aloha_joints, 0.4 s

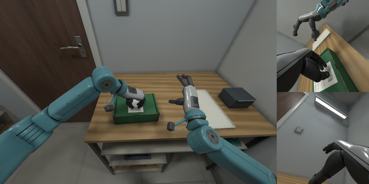R joints 23 41 -40 135 132 60 -88, 538 -183 192, 89 19 -42, 46 -30 83, 96, tips 15 -12 123, 21 105 124, 4 106 125. L joints 69 20 -55 102 61 -76 -15, 520 -3 106, 17 1 -98, -22 98 -2, 15, tips 15 -32 124, 21 -62 125, 4 -62 125. Torso joints 219. Base. Head -2 42. Camera 189 -3 499, 74 -3 -67, -4 -100 0
[1.203, 0.352, -0.957, 1.773, 1.067, -1.322, -0.269, 0.16, 0.015, -0.032, 0.124, 0.021, -0.062, 0.125, 0.004, -0.062, 0.125, 0.409, 0.707, -0.692, 2.362, 2.312, 1.039, -1.530, 1.00, 0.015, -0.012, 0.123, 0.021, 0.105, 0.124, 0.004, 0.106, 0.125, 0.219, 0.000, 0.000, 0.000, -0.039, 0.737]

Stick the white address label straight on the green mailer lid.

[1.205, 0.352, -0.955, 1.774, 1.070, -1.324, -0.268, 0.16, 0.015, -0.031, 0.124, 0.021, -0.062, 0.125, 0.004, -0.062, 0.125, 0.407, 0.708, -0.693, 2.365, 2.309, 1.040, -1.530, 1.00, 0.015, -0.012, 0.123, 0.021, 0.105, 0.124, 0.004, 0.106, 0.125, 0.219, 0.000, 0.000, 0.000, -0.040, 0.737]
